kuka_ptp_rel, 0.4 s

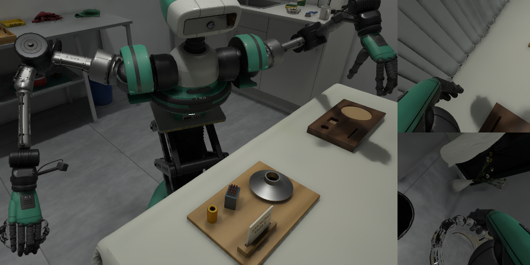R joints 58 118 -83 113 74 -20 -12, 332 -598 744, -8 -44 -90, 95 25 -20, 96, tips 15 -17 120, 22 114 119, 5 108 125, -12 109 120, -28 103 103. L joints 71 103 -22 114 101 -85 19, 417 415 1100, -1 0 -100, -100 0 1, 96, tips 15 12 123, 21 -106 124, 4 -106 125, -13 -107 122, -28 -104 102. Torso joints 162. Base. Camera 980 -303 1448, -78 28 -57, 33 94 1

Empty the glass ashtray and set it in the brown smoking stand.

R: PTP_REL {A1 3.96, A2 7.08, A3 9.60, A4 6.13, A5 21.10, A6 -9.24, A7 -6.15}
L: PTP_REL {A1 -0.10, A2 -0.15, A3 0.20, A4 0.02, A5 -0.11, A6 -0.14, A7 0.12}
